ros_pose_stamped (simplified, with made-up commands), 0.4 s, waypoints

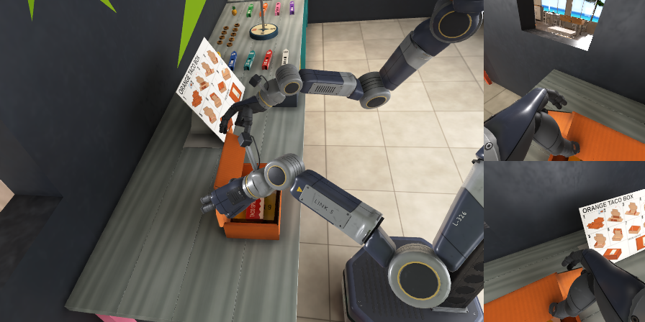R 658 -117 213, 37 58 -73, 78 -62 -9, 76, tips 15 0 124, 24 91 126, 6 90 125, -10 40 66, -21 39 59. L 657 122 213, 38 -58 -72, -78 -62 10, 75, tips 14 0 124, 24 -90 125, 6 -90 126, -10 -40 66, -22 -39 59. Base. Camera 453 648 874, 17 -69 -70, -98 -12 -12
right_pose: {position: {x: 0.6577, y: -0.1173, z: 0.2126}, orientation: {x: -0.843, y: -0.390, z: -0.313, w: 0.198}}
right_gripper: {position: 0.0757}
right_thumb: {thumb_x: 0.0146, thumb_y: -0.0002, thumb_z: 0.1236}
right_index: {index_x: 0.0238, index_y: 0.0906, index_z: 0.1256}
right_middle: {middle_x: 0.0063, middle_y: 0.0904, middle_z: 0.1255}
right_ring: {ring_x: -0.0096, ring_y: 0.0400, ring_z: 0.0663}
right_little: {little_x: -0.0211, little_y: 0.0389, little_z: 0.0593}
left_pose: {position: {x: 0.6567, y: 0.1221, z: 0.2126}, orientation: {x: 0.845, y: -0.385, z: 0.313, w: 0.199}}
left_gripper: {position: 0.0754}
left_thumb: {thumb_x: 0.0145, thumb_y: 0.0003, thumb_z: 0.1240}
left_index: {index_x: 0.0240, index_y: -0.0902, index_z: 0.1254}
left_middle: {middle_x: 0.0063, middle_y: -0.0900, middle_z: 0.1256}
left_ring: {ring_x: -0.0101, ring_y: -0.0404, ring_z: 0.0663}
left_little: {little_x: -0.0215, little_y: -0.0392, little_z: 0.0591}
base: {forward: 0.0000, left: 0.0000, turn_left: 0.000}

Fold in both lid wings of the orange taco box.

right_pose: {position: {x: 0.6582, y: -0.1213, z: 0.1946}, orientation: {x: -0.919, y: -0.187, z: -0.260, w: 0.231}}
right_gripper: {position: 0.0743}
right_thumb: {thumb_x: 0.0142, thumb_y: 0.0003, thumb_z: 0.1237}
right_index: {index_x: 0.0237, index_y: 0.0903, index_z: 0.1256}
right_middle: {middle_x: 0.0062, middle_y: 0.0901, middle_z: 0.1255}
right_ring: {ring_x: -0.0097, ring_y: 0.0398, ring_z: 0.0659}
right_little: {little_x: -0.0209, little_y: 0.0389, little_z: 0.0593}
left_pose: {position: {x: 0.6562, y: 0.1260, z: 0.1946}, orientation: {x: 0.919, y: -0.184, z: 0.260, w: 0.233}}
left_gripper: {position: 0.0761}
left_thumb: {thumb_x: 0.0145, thumb_y: -0.0004, thumb_z: 0.1250}
left_index: {index_x: 0.0240, index_y: -0.0900, index_z: 0.1254}
left_ring: {ring_x: -0.0102, ring_y: -0.0405, ring_z: 0.0663}
left_little: {little_x: -0.0210, little_y: -0.0392, little_z: 0.0592}
base: {forward: 0.0000, left: -0.0002, turn_left: 0.000}
